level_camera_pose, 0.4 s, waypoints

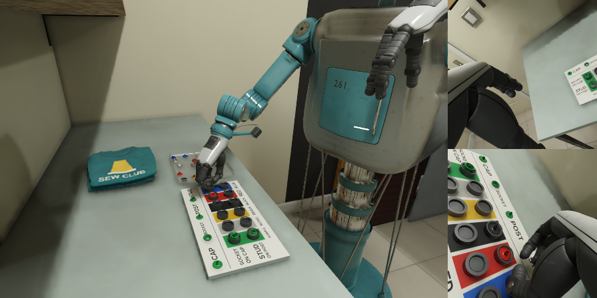R -35 393 636, -2 100 -3, -63 -4 -78, 4, tips 17 33 106, 18 61 108, 7 43 74. L 272 80 435, 0 100 0, 83 0 56, 96, tips 15 12 123, 21 -106 124, 4 -106 125. Base. Camera 429, 0 41 91, 100 0 0
R491598409498600497437496422004t500500500i500500500m500500500 L568520359500600500583500556096t500500500i500500500m500500500 B500500500

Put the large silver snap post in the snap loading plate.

R482597444498600497430497429005i500501500
